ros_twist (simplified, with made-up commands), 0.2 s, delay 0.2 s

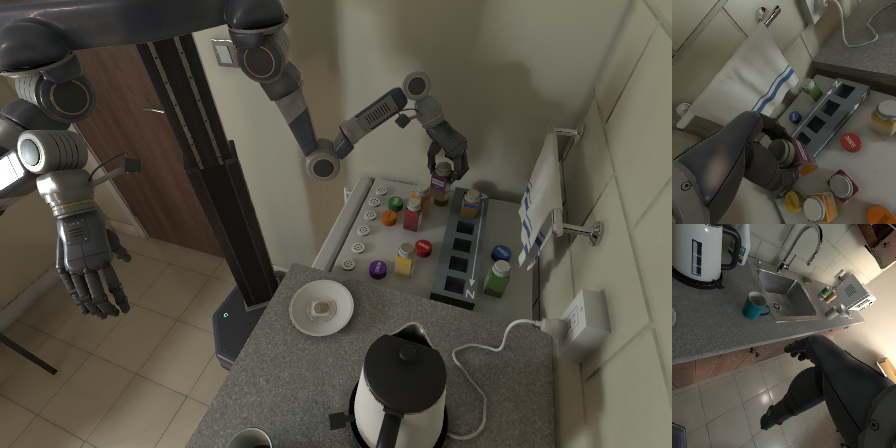R 425 -158 302, 0 0 -100, 100 0 0, 96, tips 15 -12 123, 21 106 124, 4 106 125, -13 107 122, -28 104 102. L 280 587 205, 0 0 -100, -85 -52 0, 39, tips 15 -19 124, 24 -72 126, 7 -72 126, -10 -43 56, -22 -42 51. Base. Camera 910 113 791, -68 18 -71, 32 94 -7

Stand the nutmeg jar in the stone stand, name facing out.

right_twist: {linear: {x: 0.000, y: 0.002, z: 0.000}, angular: {x: 0.00, y: 0.00, z: 0.00}}
right_gripper: {position: 0.096}
right_thumb: {thumb_x: 0.000, thumb_y: 0.000, thumb_z: 0.000}
right_index: {index_x: 0.000, index_y: 0.000, index_z: 0.000}
right_middle: {middle_x: 0.000, middle_y: 0.000, middle_z: 0.000}
right_ring: {ring_x: 0.000, ring_y: 0.000, ring_z: 0.000}
right_little: {little_x: 0.000, little_y: 0.000, little_z: 0.000}
left_twist: {linear: {x: 0.162, y: 0.019, z: -0.002}, angular: {x: -0.04, y: -0.02, z: -1.69}}
left_gripper: {position: 0.024}
left_thumb: {thumb_x: 0.000, thumb_y: 0.000, thumb_z: 0.000}
left_index: {index_x: 0.000, index_y: 0.000, index_z: 0.000}
left_middle: {middle_x: 0.000, middle_y: 0.000, middle_z: 0.000}
left_ring: {ring_x: 0.000, ring_y: 0.000, ring_z: 0.000}
left_little: {little_x: 0.000, little_y: 0.000, little_z: 0.000}
cmd_vel: {linear: {x: 0.000, y: 0.000}, angular: {z: 0.00}}
